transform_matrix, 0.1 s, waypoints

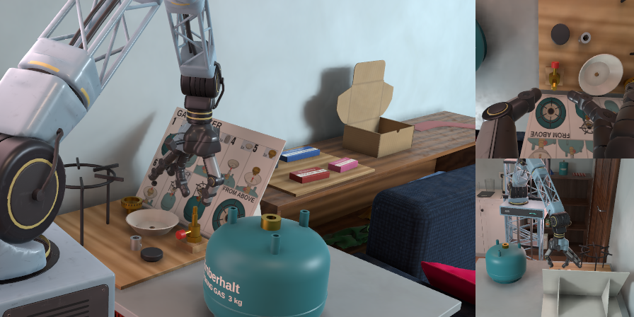R 677 420 883, 1 0 -100, -15 99 0, 48, tips 0 -37 176, 30 125 157, 0 34 178, -30 125 157. Camera -215 -838 1454, 60 74 -30, 79 -61 7
matrix: -0.989 -0.149 0.006 0.677 -0.149 0.989 -0.001 0.420 -0.005 -0.002 -1.000 0.883; gripper: 0.048; thumb: 0.000 -0.037 0.176; index: 0.030 0.125 0.157; middle: 0.000 0.034 0.178; ring: -0.030 0.125 0.157

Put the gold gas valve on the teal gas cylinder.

matrix: -0.989 -0.147 0.007 0.677 -0.147 0.989 0.004 0.422 -0.008 0.003 -1.000 0.870; gripper: 0.049
